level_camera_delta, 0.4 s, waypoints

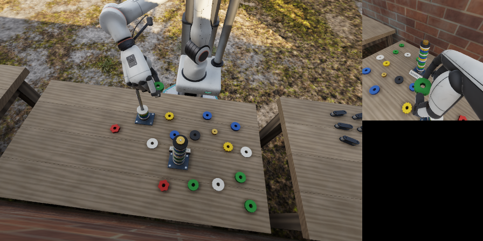R -75 582 492, 42 91 6, 16 -1 -99, 28, tips 22 33 158, 23 100 159, 9 64 89, -14 60 80, -31 60 73. Base. Camera 853, 3 87 49, 100 -4 0

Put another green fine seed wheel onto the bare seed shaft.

R421468497501514500485t500508498i501493498m500499500r500500500l501500500 B500500500
